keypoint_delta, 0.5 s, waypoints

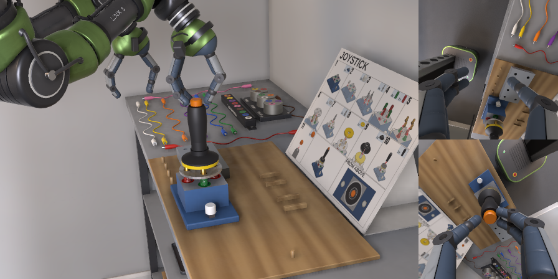R -43 347 1091, 1 100 -2, -97 1 25, 26, tips 0 -21 145, 12 22 147, -12 22 147. L -211 400 1349, -6 100 -3, 91 7 40, 68, tips 0 43 145, 12 -42 146, -12 -42 147. Base. Camera 601, -2 37 93, 100 6 0

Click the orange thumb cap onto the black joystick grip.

R501485498497501503488497505t500499500i500500500m500500500 L500500500504500502495499498t500500500i500500500m500499500 B500500500
